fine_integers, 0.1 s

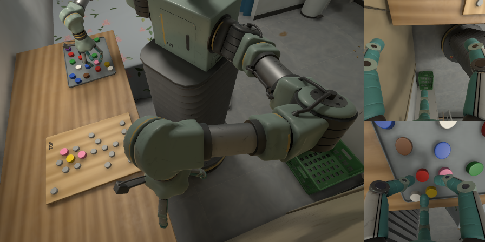R 254 -496 846, 0 0 -100, -91 -42 0, 40, tips 0 -28 146, 24 14 147, -24 14 146. L 496 329 1078, 0 0 -100, 0 -100 0, 142, tips 0 82 147, 71 -41 147, -71 -41 147. Base. Camera 557 441 1574, -37 -37 -85, -66 75 -4
25354,-49639,84575,-26499,16843,22,3966,0,-2769,14609,2400,1404,14655,-2435,1383,14638,49586,32881,107806,-31400,-14,31,14210,0,8201,14657,7110,-4104,14653,-7107,-4109,14653,0,0,0

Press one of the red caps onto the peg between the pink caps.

25547,-49296,82739,-26496,16851,17,4014,0,-2719,14601,2346,1380,14617,-2450,1380,14633,49573,32884,107814,-31408,-16,12,14210,0,8202,14656,7110,-4104,14653,-7107,-4109,14653,11,8,4
